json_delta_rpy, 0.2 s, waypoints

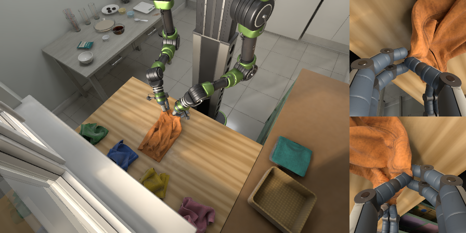R 361 -50 903, -4 20 -98, -80 -59 -9, 0, tips 0 -4 142, 12 7 145, -12 4 145. L 354 47 906, -4 -19 -98, 79 -61 9, 0, tips 0 4 142, 12 -9 145, -12 -4 144. Base. Camera 820 407 1833, -40 -35 -85, -57 82 -7

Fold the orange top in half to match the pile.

{"right": {"position": {"x": 36.3, "y": -0.2, "z": 26.3}, "rotation": {"roll": -0.6, "pitch": 0.4, "yaw": 0.2}, "thumb": {"thumb_x": 0.0, "thumb_y": 2.8, "thumb_z": -1.1}, "index": {"index_x": 0.0, "index_y": -6.0, "index_z": -2.0}, "middle": {"middle_x": 0.0, "middle_y": -2.9, "middle_z": -1.1}}, "left": {"position": {"x": 36.2, "y": 1.2, "z": 27.6}, "rotation": {"roll": -0.3, "pitch": -0.4, "yaw": 0.4}, "thumb": {"thumb_x": 0.0, "thumb_y": -2.3, "thumb_z": -1.0}, "index": {"index_x": 0.0, "index_y": 4.2, "index_z": -1.6}, "middle": {"middle_x": 0.0, "middle_y": 2.5, "middle_z": -1.0}}, "base": {"forward": 0.1, "left": 0.5, "turn_left": 0.0}}
